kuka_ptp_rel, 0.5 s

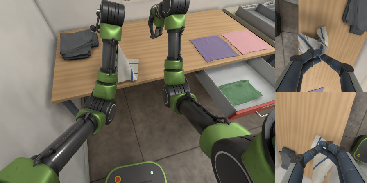R joints 2 48 100 16 -91 164, 736 -207 1069, 31 3 -95, -89 -35 -30, 0, tips 0 -5 144, 12 4 146, -12 4 146. L joints -25 50 94 -28 -91 -160, 711 11 1070, 31 4 -95, 94 16 31, 0, tips 0 7 142, 12 -7 144, -12 -7 144. Torso joints 477. Base. Head -10 55. Camera 107 -14 1472, 56 -10 -82, -17 -99 0

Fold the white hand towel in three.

R: PTP_REL {A1 -1.51, A2 -0.12, A3 -4.42, A4 -1.81, A5 2.79, A6 0.34}
R: GRIP(16.9)
R: SET_thumb({thumb_x 0.0, thumb_y -15.8, thumb_z 2.3})
R: SET_index({index_x 0.0, index_y 15.1, index_z 1.2})
R: SET_middle({middle_x 0.0, middle_y 15.3, middle_z 1.3})
L: PTP_REL {A1 0.82, A2 -3.66, A3 2.34, A4 2.07, A5 -0.19, A6 -0.52}
